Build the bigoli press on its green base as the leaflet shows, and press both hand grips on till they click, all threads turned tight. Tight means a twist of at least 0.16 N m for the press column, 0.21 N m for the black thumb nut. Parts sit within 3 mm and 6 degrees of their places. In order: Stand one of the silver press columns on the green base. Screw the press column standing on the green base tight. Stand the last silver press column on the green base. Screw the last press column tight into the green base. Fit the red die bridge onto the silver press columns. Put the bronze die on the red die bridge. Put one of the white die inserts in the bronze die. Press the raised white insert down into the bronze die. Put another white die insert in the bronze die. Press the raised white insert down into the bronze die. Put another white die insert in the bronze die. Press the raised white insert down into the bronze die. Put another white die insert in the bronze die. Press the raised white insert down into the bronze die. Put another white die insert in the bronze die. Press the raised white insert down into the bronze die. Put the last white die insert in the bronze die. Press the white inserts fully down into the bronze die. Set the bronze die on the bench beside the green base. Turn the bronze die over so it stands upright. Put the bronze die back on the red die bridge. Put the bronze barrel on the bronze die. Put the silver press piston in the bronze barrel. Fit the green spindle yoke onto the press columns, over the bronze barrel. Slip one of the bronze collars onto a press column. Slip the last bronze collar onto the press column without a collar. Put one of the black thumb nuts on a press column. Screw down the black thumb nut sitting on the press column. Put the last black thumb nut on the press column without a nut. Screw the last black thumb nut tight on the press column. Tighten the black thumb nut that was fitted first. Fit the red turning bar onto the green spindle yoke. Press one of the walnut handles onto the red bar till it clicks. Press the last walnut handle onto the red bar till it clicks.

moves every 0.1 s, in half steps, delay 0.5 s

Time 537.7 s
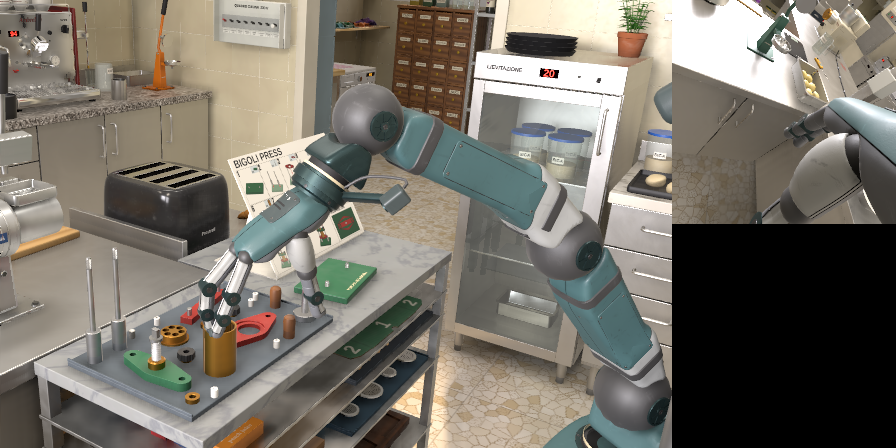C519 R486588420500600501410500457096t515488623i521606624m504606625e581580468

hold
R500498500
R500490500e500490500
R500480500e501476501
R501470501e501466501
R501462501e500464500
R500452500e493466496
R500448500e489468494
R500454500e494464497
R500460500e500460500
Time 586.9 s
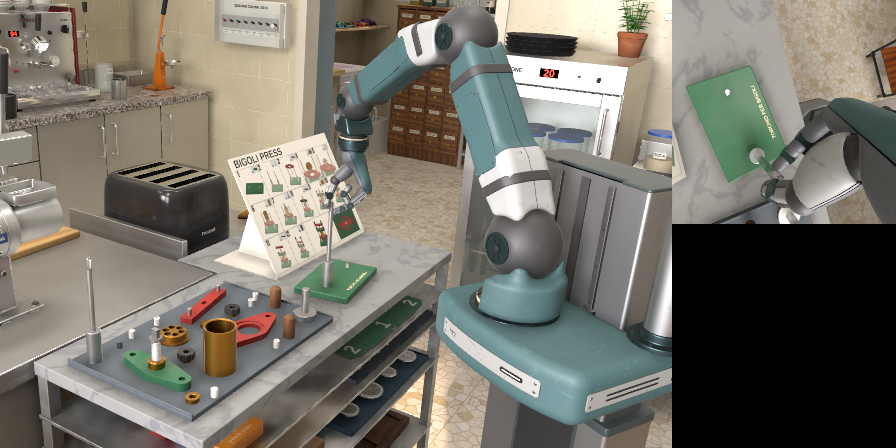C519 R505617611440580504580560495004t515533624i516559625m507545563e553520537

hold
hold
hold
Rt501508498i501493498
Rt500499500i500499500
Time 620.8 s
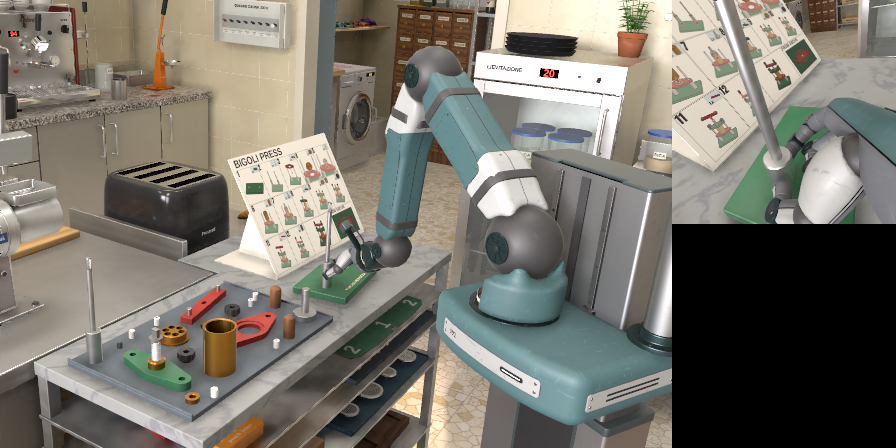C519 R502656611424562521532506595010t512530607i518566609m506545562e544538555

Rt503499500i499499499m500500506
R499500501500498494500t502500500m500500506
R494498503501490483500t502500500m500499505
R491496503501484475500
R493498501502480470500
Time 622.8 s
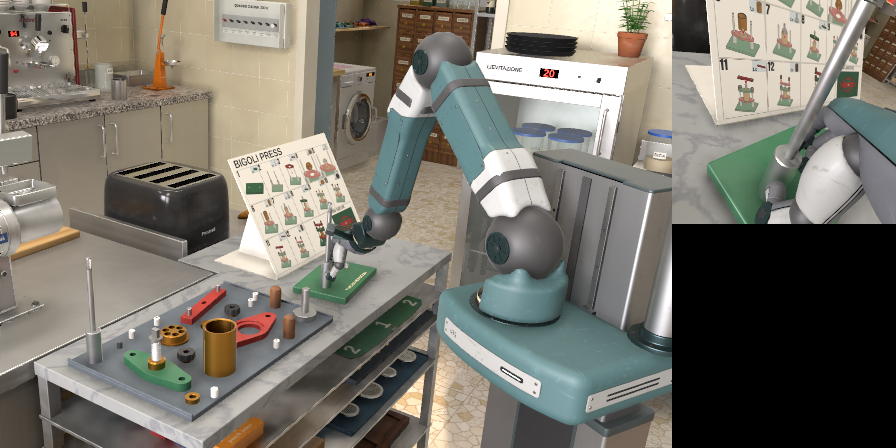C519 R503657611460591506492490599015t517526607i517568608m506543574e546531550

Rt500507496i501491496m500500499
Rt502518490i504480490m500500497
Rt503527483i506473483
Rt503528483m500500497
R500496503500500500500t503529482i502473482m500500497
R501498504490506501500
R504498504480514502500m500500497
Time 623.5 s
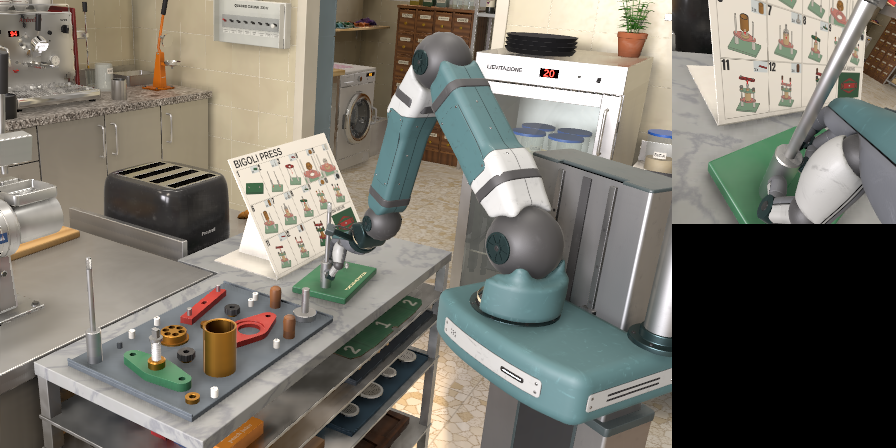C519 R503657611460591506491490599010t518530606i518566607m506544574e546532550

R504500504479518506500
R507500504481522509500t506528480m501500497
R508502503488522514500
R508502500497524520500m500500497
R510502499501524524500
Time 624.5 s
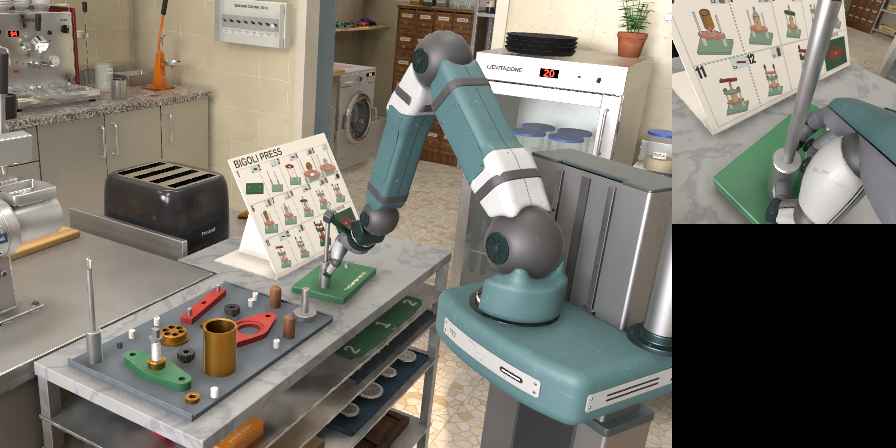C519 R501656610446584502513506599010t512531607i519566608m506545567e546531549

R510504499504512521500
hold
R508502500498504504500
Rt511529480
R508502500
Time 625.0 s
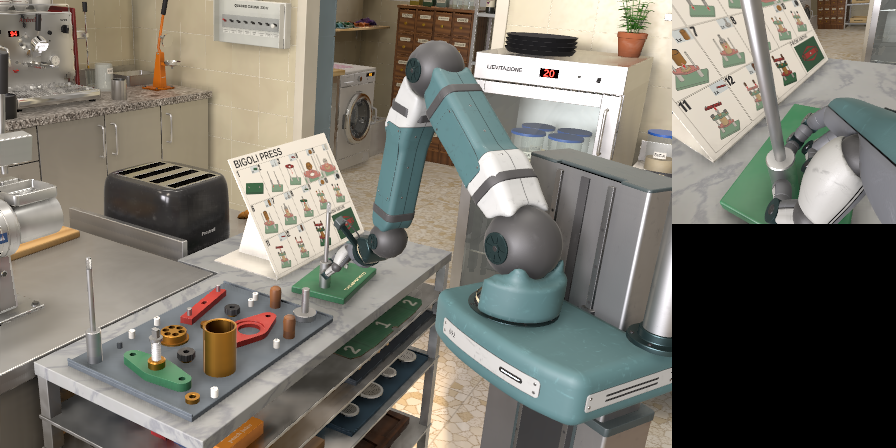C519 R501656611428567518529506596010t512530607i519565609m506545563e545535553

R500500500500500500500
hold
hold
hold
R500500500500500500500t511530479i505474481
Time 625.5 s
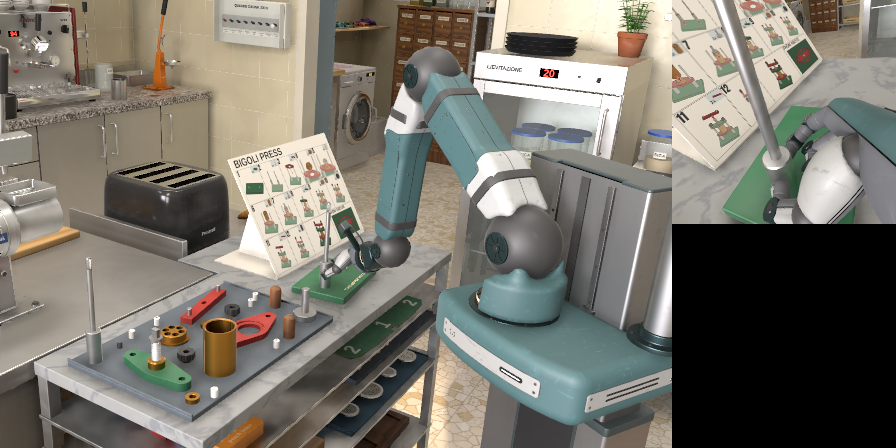C519 R502656611424562521531506595010t514530607i519565609m506545563e544538555

hold
hold
hold
hold
Rt507518490i502484491
Rt501502499i500498499
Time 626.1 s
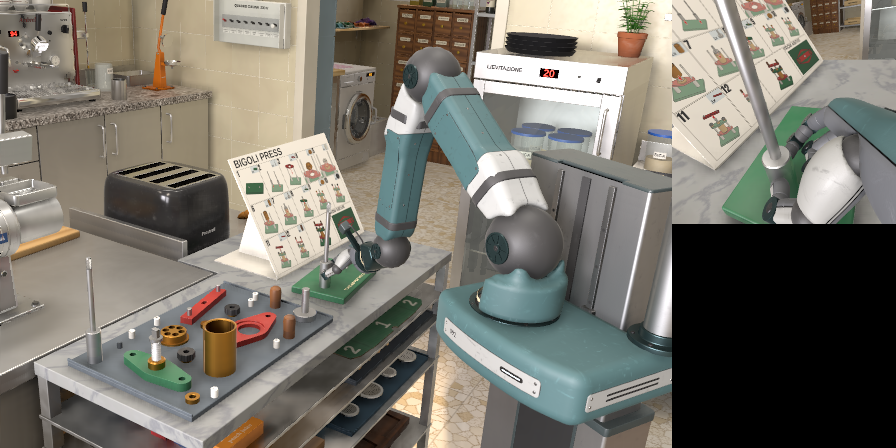C519 R502656611425562521531505595010t514530607i519565609m506545563e543538555

Rt500498500i500502500
Rt500495501i501504500
Rt500492500i500506500m500499502
Rt501494500m500499506
Rt502497499i499502499m500498507
R501500501t502500499i499499499m500499507
R500500503499498496500t502500499m500500505
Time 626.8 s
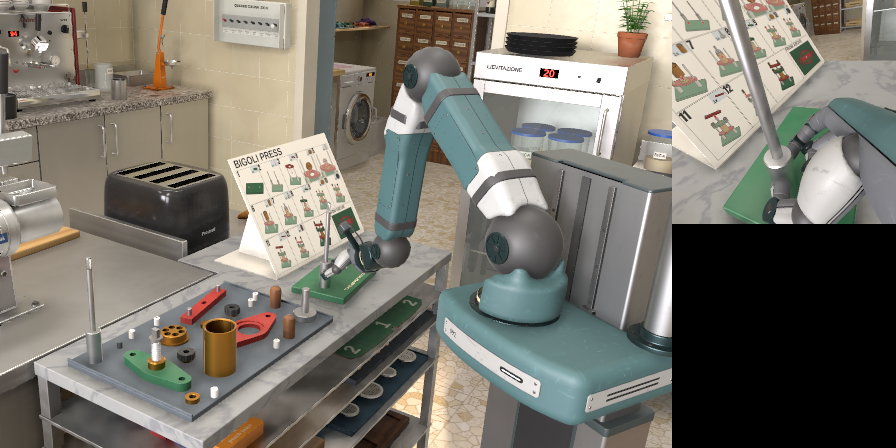C519 R501656610425562521530505595011t514529607i517567609m506545563e543538555

R497498503498492486500
R494498503499486476500t501500500m500501502
R496500501501482472500
R499498501502480470500m500500501
R500498500505478470500
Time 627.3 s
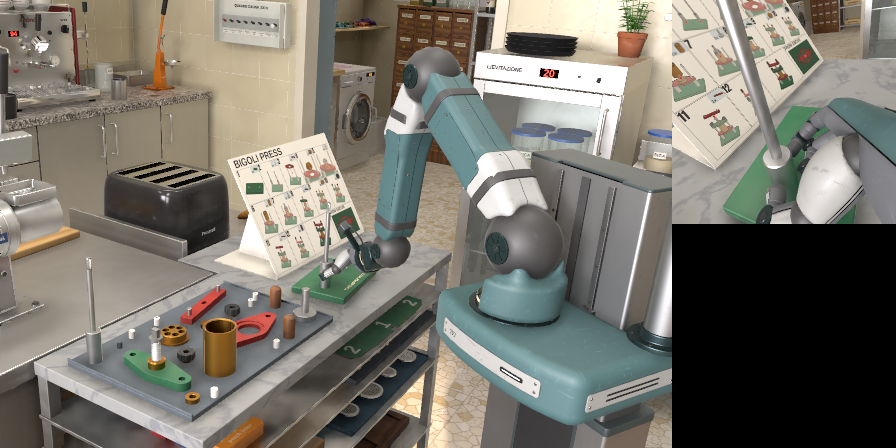C519 R502656611425563521531505595019t516523606i517571608m506543571e543538555

R500498500507478472500
R499498501506478475500
R497498500506478475500
R497498500509476475500
R499498501508480479500
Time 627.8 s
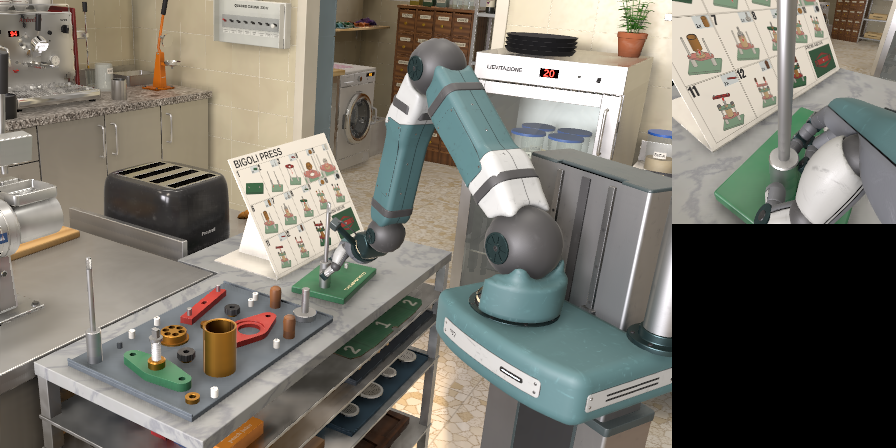C519 R501656611439579511516499599019t517523606i517571608m506544574e545534552

hold
Rt501505500i501495500
hold
Ri501495500
Rt500502500i500499500
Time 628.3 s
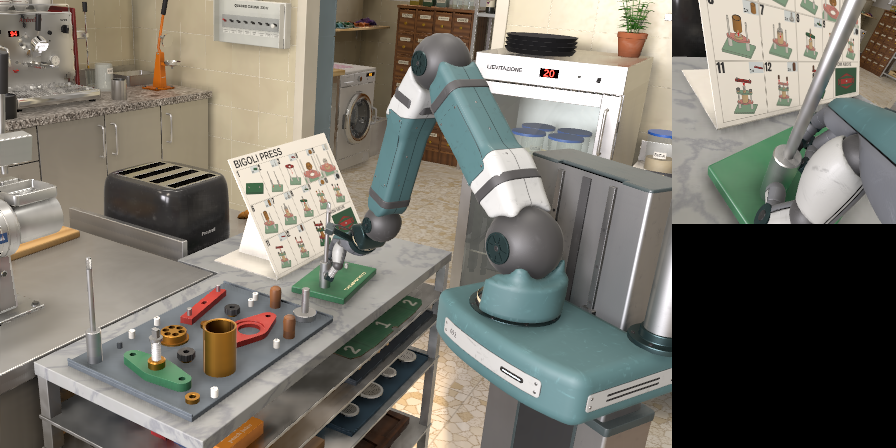C519 R502657611458591506494490599019t517523606i517571608m506543574e546532550

hold
Rt500502500
Rt501507497i502490496m500500499
Rt502518491i504480489m500500497
Rt503526484i506473481
Rm500500497
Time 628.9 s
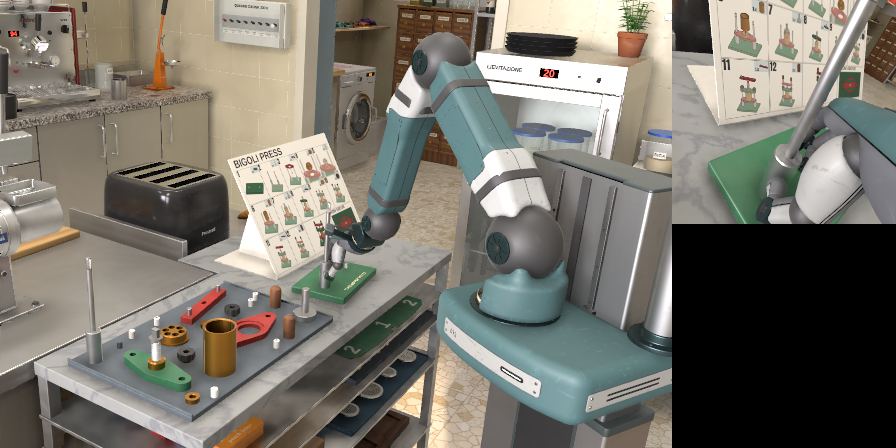C519 R502657611460591506492490599012t517528606i517567608m506543574e546532550

Rt504528483i506472481m500500497
hold
R500498503497502500500m500500497
R498498504486510502500
R498498504477516505500m500500497
R500500503478520509500
R501500501485522514500t506527481m500500497
R503500500494524520500
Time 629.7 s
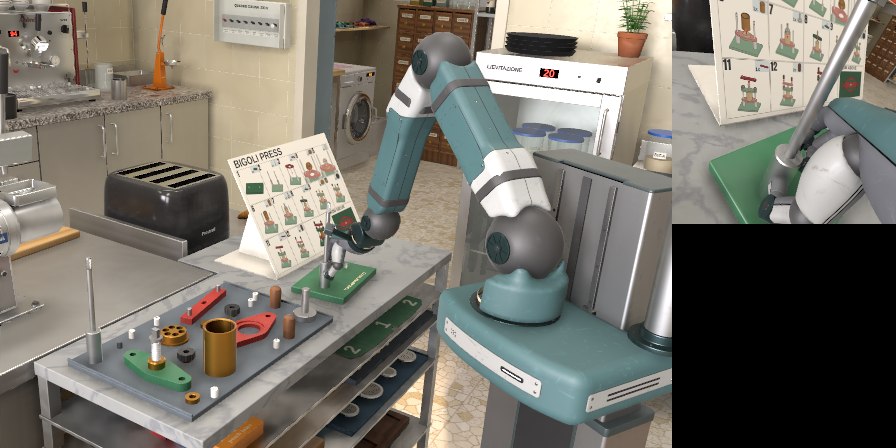C519 R502657610460591505492491599010t517530607i517566608m506544570e546532550

R503502497499524525500m500500497
R503502497502524528500
R504502499505522528500
R506502497506520530500
R506502497506520530500
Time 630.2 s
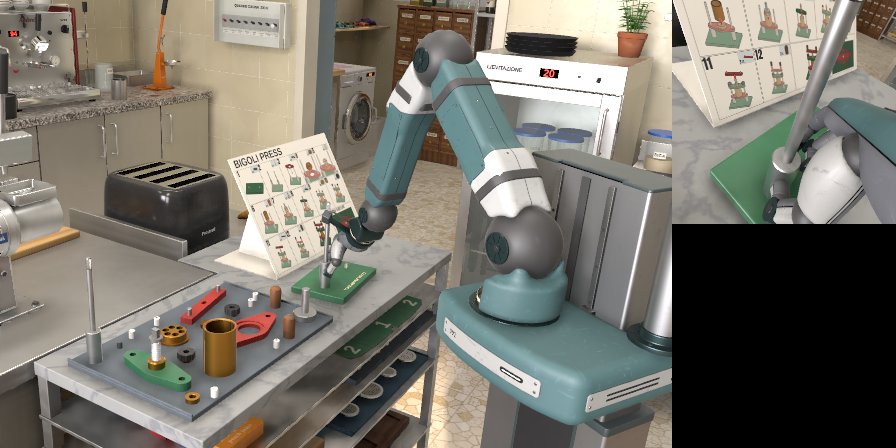C519 R502656611453588498508506600010t514530608i519565608m506544566e547531549

R507504499506518530500
R507502499505514526500
Rt512526483i505471479m500501499
R506502500498504504500
hold
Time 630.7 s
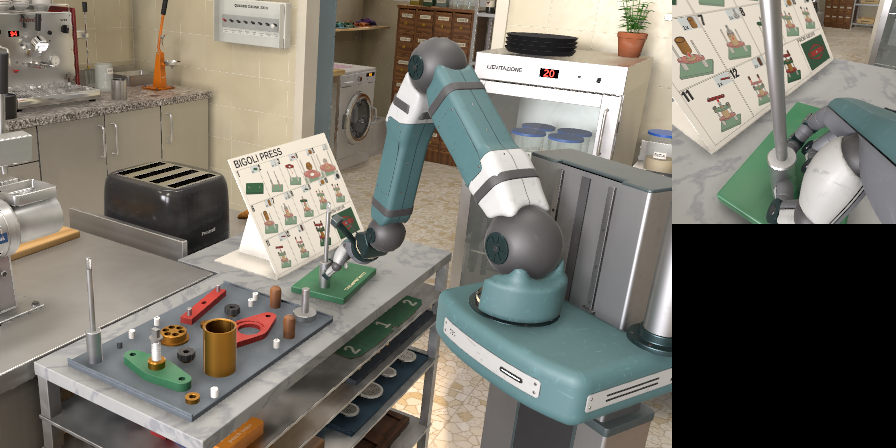C519 R501656611432572513525506597009t511531606i519566609m506544564e545534552

hold
R500500500500500500500
hold
Rt514526483i506471478
hold
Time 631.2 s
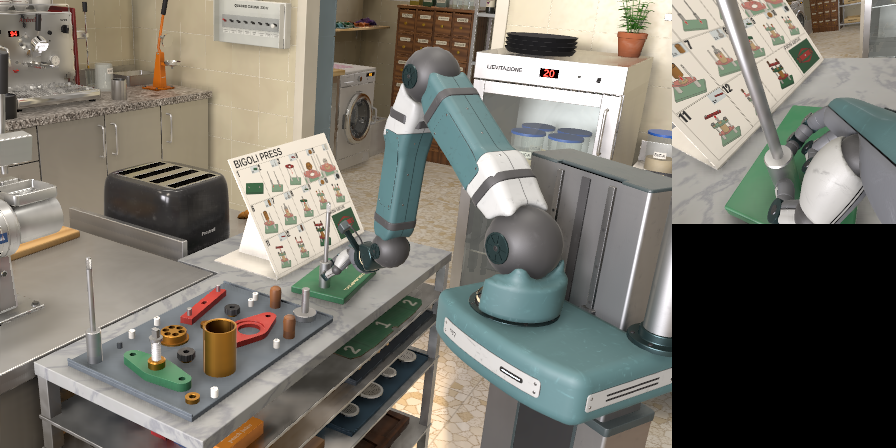C519 R501656611424562521531506595009t511531606i519566609m506545563e543538555

Rt510518491i503479487
Rt503505498i501494498
Rt500498500i501501500
Rt499496501i500503500
Rt499493501i499506499m500500501
Rt503493501m500499505
Rt505496500i499502499m500498507
Rt505498500i499499499m500498508
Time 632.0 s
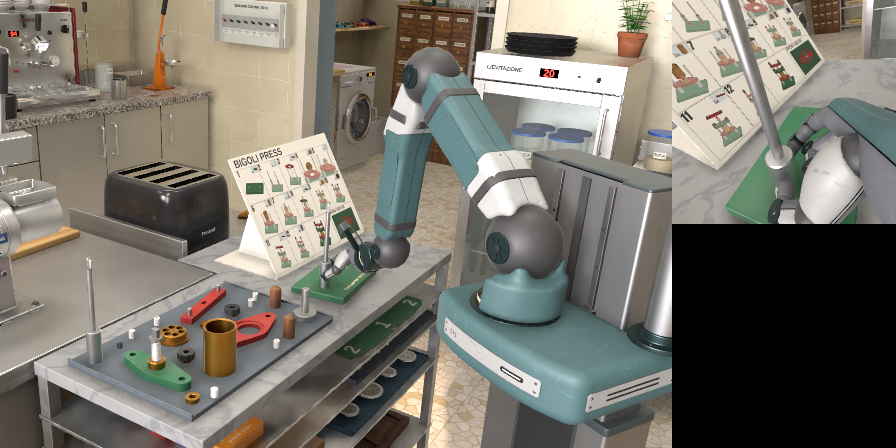C519 R501656610424562521530505595009t511531606i518567609m506545563e543538555

R500498500500498497500t503499500m500500506
R497498503498492486500m500500504
R497500506499486476500t501500500i500499500
R498500504502482470500t501500500
R500498503502480470500m500500501
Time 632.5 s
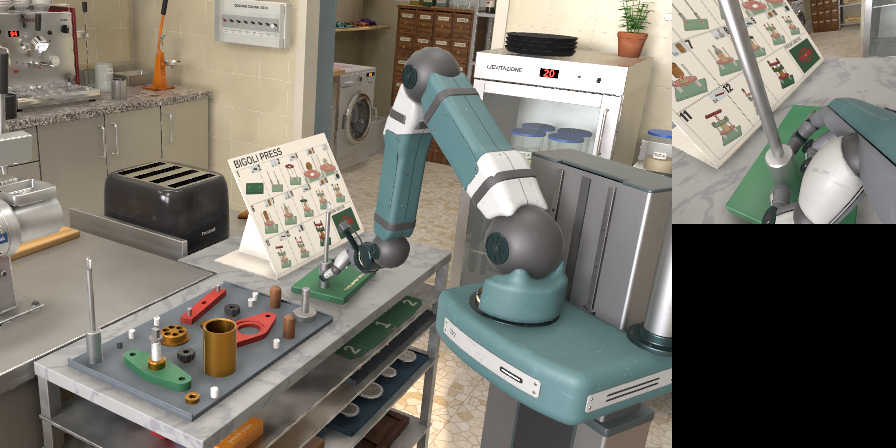C519 R501656610424562521531506595019t513524606i518573608m506544567e543538555

R500498500504480472500
R500498500505478473500
R499498501507478472500
R499498501508476473500
R499498501509478475500
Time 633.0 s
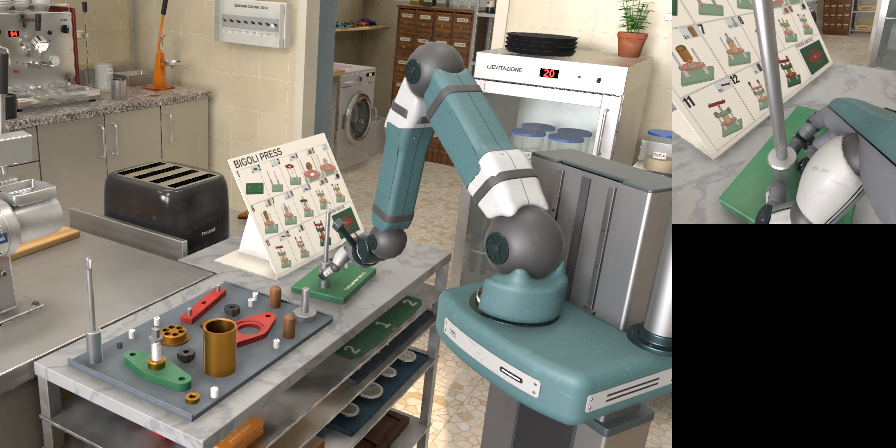C519 R501656611433573515523501597019t516523606i517571608m506543573e544535553

R497498500508480479500
R497498500505488487500
hold
Rt501505500i501495500
hold
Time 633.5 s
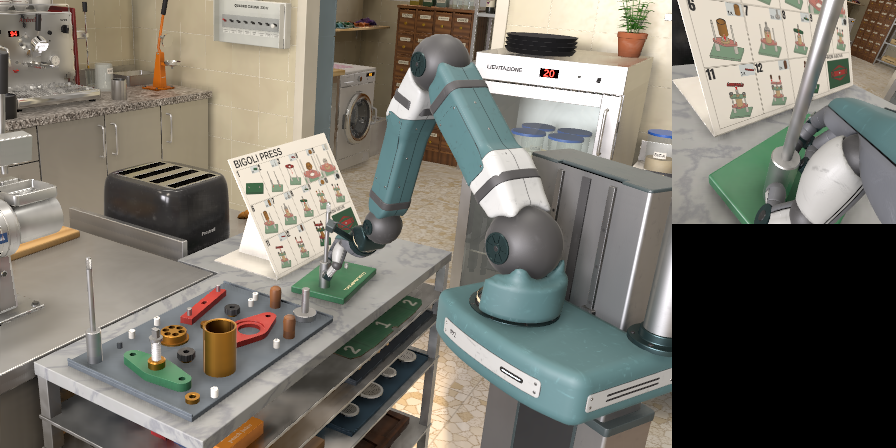C519 R502656611452588507501493600019t517523606i517571608m506543574e546532551

Ri500495500
Ri499500500
Rt500501500
Rt500498500i501497499
Rt501510495i503485493m500500498
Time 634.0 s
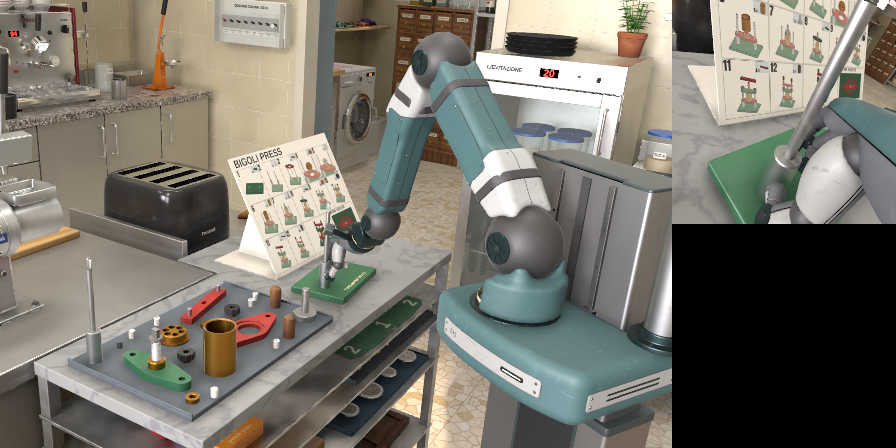C519 R502657611460592506491490599017t517524606i517569608m506543574e546532550

Rt502521489i505477486m500500497
R500498503t503527485i506474481m500500497
Ri506474482m500500497
R500498503497502500500t503528484i506472481m500500497
R501498504487510501500t504527484m500500497
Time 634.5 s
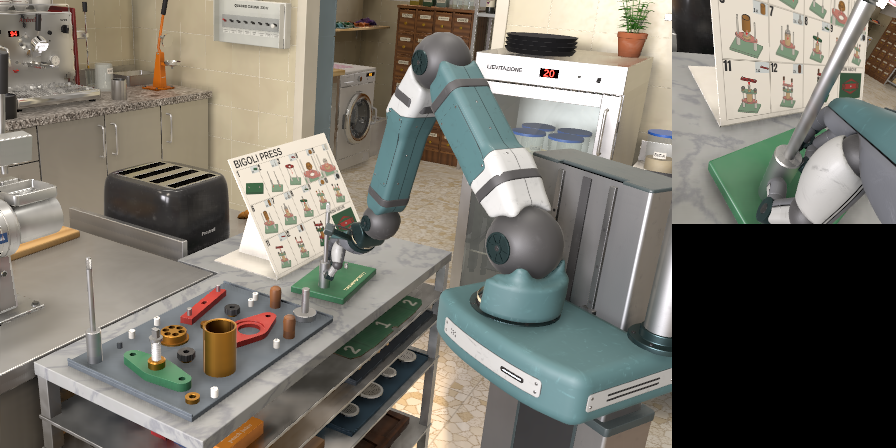C519 R502657611460591506491490599012t517528606i518566608m506544574e546532550

R501500504479516504500m500500497
R500500503480520508500
R501500501484522512500t506527482m500500497
R501502499491524520500
R503502497498524524500m500500497
R504504499503524527500
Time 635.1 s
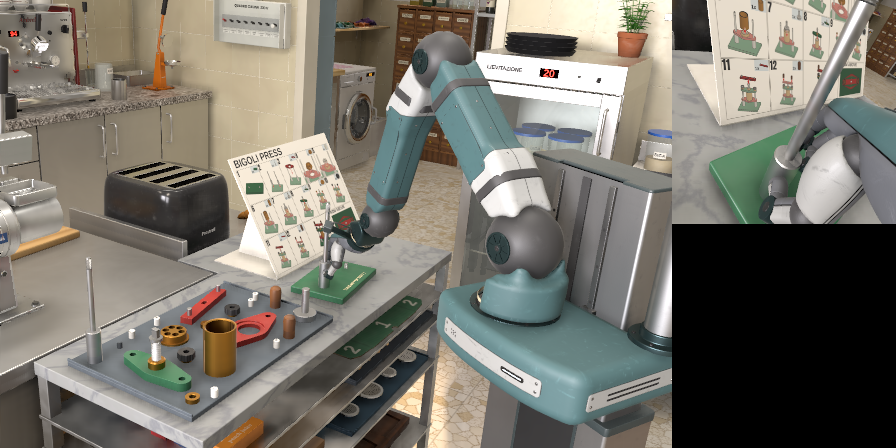C519 R502656610459591502494495600010t516530607i518565608m506545570e546531549

R504504499505522528500m500500497
R506504497505522528500
R506504497505520531500
R506504497506520533500
R507504499505516528500
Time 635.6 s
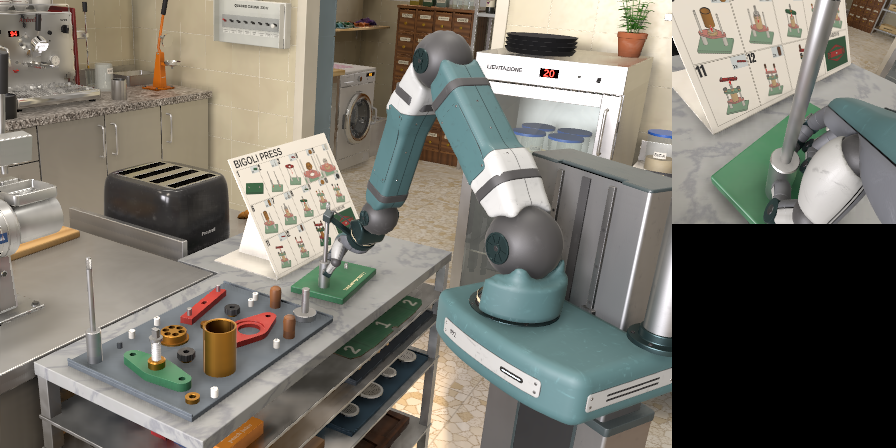C519 R501656611447585501513506599010t513530607i519565608m506545566e546531549

R507504499502510517500
Rt512526484i505471478
hold
hold
R500500500500500500500
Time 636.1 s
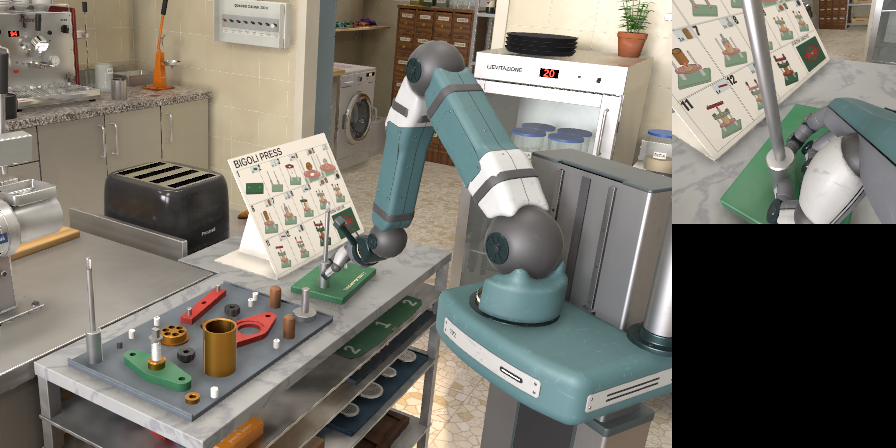C519 R501656611428567517528506596009t511531606i519566609m506545563e544536554

hold
hold
hold
Rt511520489i504476485
Rt504507497i501491496
Rt500499500i500501500
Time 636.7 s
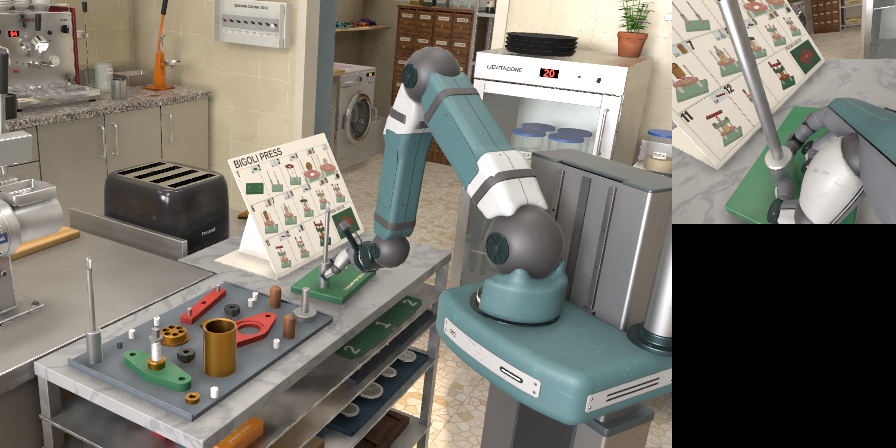C519 R501656610424562521530505595009t511531606i519566609m506545563e543538555

Rt500496501i501503500
Rt499494501i500505500
Rt501489502i498509499m500499505
Rt504491501i498507498m500500506
Rt505494500i498503499m500500506
Rt504498499i499500499m500500506
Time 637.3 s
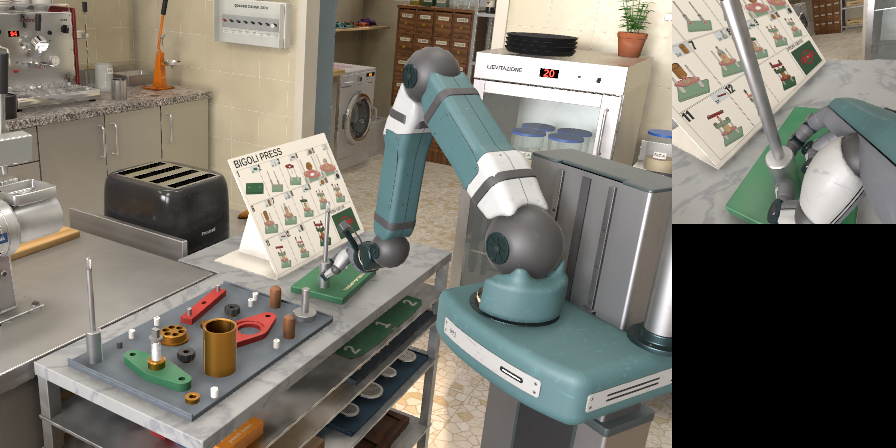C519 R501655610424562521530505595010t511531605i518567609m506545563e543538555

Rm500499505
Rt501500500i500499500
Rt501500500
hold
hold
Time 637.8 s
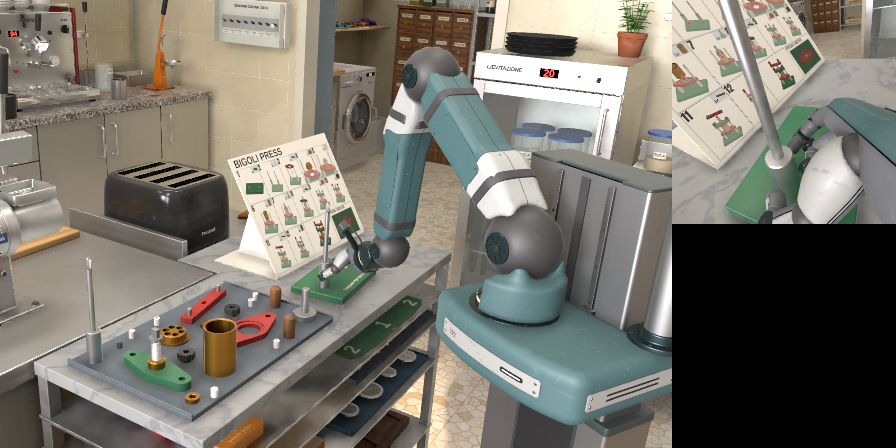C519 R501656610424562521531505595025t514519607i517576608m506544570e543538555

R504484502499502501500
R507470502497504503500
R506466500
R501470499
R500484500
hold
R499498501
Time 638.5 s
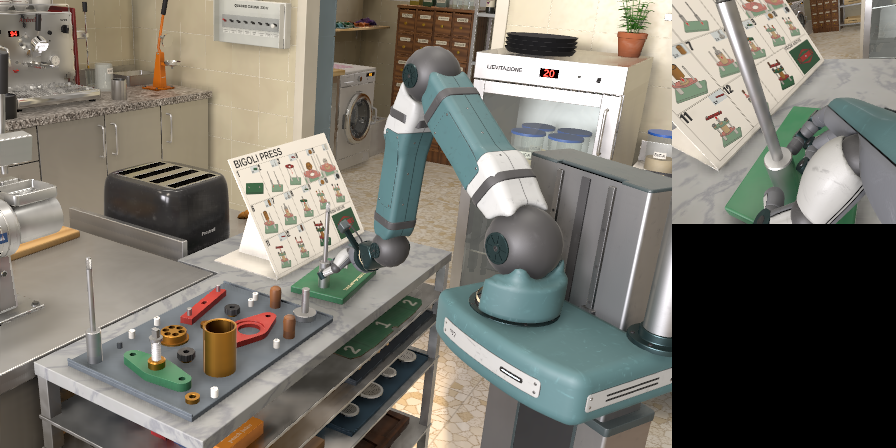C519 R501654611424562521531506595024t516519606i516575608m506543574e544537554

hold
hold
hold
Rt500499501i500501502
Rt501495508i499507510
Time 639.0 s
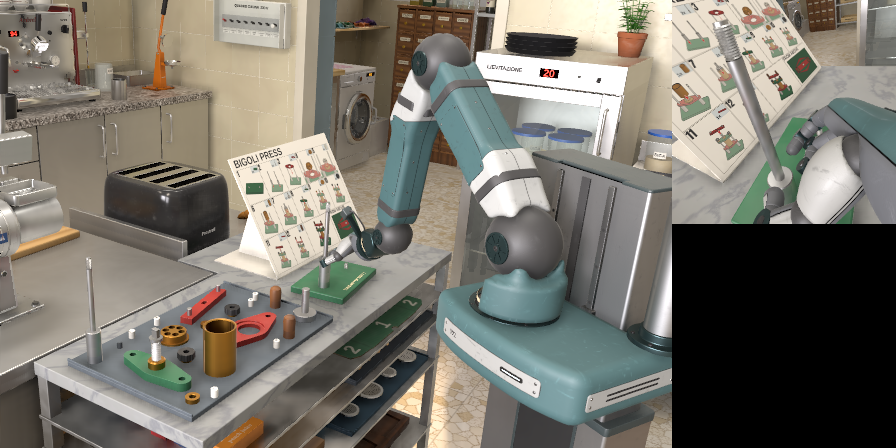C519 R502648611424561521532507594024t516519606i516575608m506543574e546532551

Rt503485516i498519516
Rt500475516i499524513
Rt499475508i500518505
Rt497484501i501511500
Rt498492498
hold
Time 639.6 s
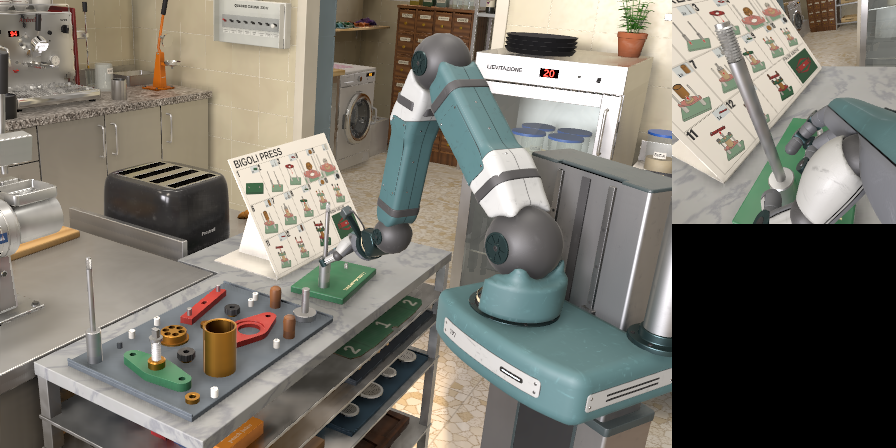C519 R502648611424561521532507594030t517516611i515580615m506543574e546532551

Ri500501500
R500490500
R500474500
R501450499
R501424499
